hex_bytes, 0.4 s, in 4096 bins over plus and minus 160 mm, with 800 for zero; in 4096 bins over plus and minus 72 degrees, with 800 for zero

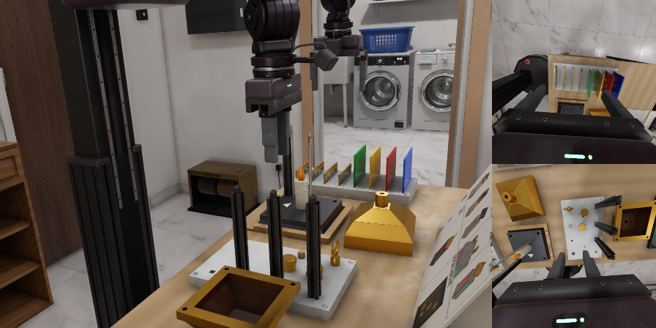R 39 192 686, 0 100 0, -48 0 -88, 34. L 221 149 1102, 0 100 0, 88 0 -47, 110. Base. Camera 376, -2 29 96, 100 6 0

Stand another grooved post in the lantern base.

958BAA864800800800B197FB7FE7FE800800800000800800800
